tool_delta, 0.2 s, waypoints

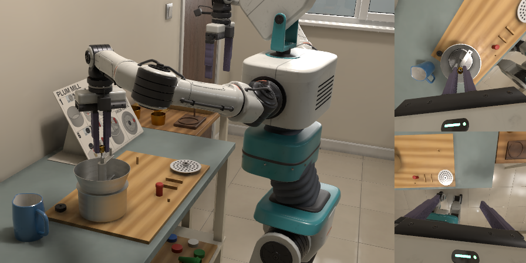R 90 383 1663, 0 100 0, 49 0 87, 128. L -245 524 1263, -1 100 0, 90 1 44, 16. Base. Camera 738, 2 34 94, 100 -5 0

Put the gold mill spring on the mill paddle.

L499500510500500500484 B500500500
